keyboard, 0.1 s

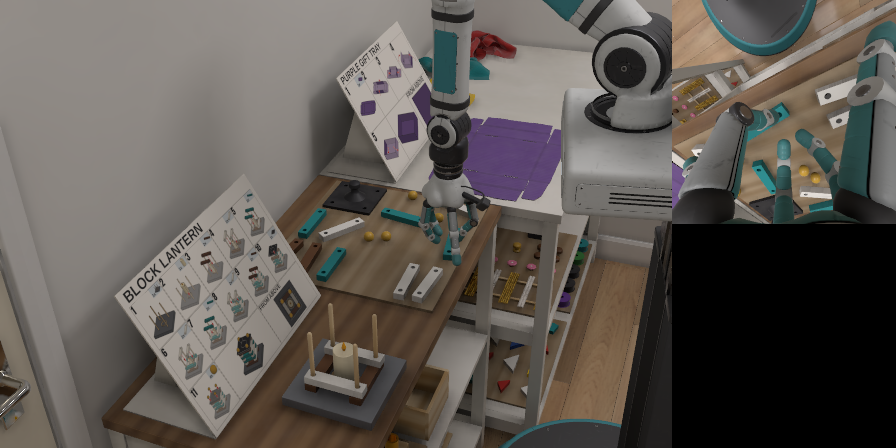R 185 1004 1518, 0 100 0, -97 0 25, 31, tips 0 -23 146, 111 -36 131, 13 19 147, -14 19 147, -113 -37 129. Base. Camera 1074, -3 54 84, 100 5 0

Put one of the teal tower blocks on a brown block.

> d1 f1 w2
